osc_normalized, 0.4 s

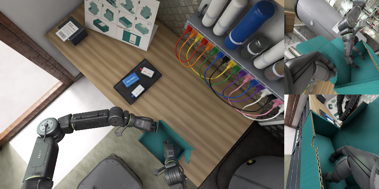R 536 -21 16, 6 1 -100, 69 72 4, 38, tips 13 14 104, 20 65 106, 6 65 105, -8 33 56, -18 33 50. L 555 107 116, 32 -44 -84, -37 75 -54, 0, tips 13 -35 103, 20 -41 105, 4 -40 105, -8 -34 51, -18 -34 46. Base. Camera 492 118 1059, 16 15 -98, 70 -72 0

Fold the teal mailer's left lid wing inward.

[0.000, 0.000, 0.000, 0.000, 0.000, 0.000, 0.06, 0.000, 0.000, 0.000, 0.000, 0.000, 0.000, 0.000, 0.000, 0.000, 0.000, 0.000, 0.000, 0.000, 0.000, 0.000, -0.013, 0.077, -0.014, 0.080, 0.050, -0.117, 1.00, -0.006, 0.031, 0.005, 0.002, -0.025, 0.004, 0.000, -0.029, 0.004, 0.000, 0.000, 0.006, -0.003, 0.001, 0.008, 0.000, 0.000, 0.000]
